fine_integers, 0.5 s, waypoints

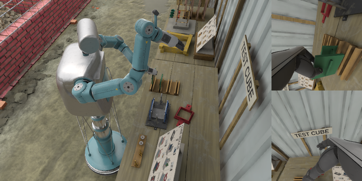R 515 -114 810, 24 72 -65, 85 -48 -22, 96, tips 15 -12 123, 21 106 124, 4 106 125. L 476 357 157, 20 61 -77, -95 30 -2, 0, tips 16 -37 124, 17 -55 125, 7 -44 64. Base. Camera 346 -1014 1421, -2 68 -73, 100 0 -2
51484,-11426,81038,-21501,-11157,-8052,9600,1502,-1201,12308,2122,10563,12425,404,10632,12533,47627,35660,15679,-15015,20281,5260,0,1593,-3673,12402,1676,-5548,12515,653,-4406,6383,0,0,0

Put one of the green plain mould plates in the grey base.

51397,-11488,81056,-21498,-11158,-8060,9600,1500,-1198,12309,2123,10560,12426,403,10630,12534,48433,28654,22854,-10200,22511,3586,0,1730,-5994,11421,2029,-3313,11440,652,-4505,6220,7,2,-2
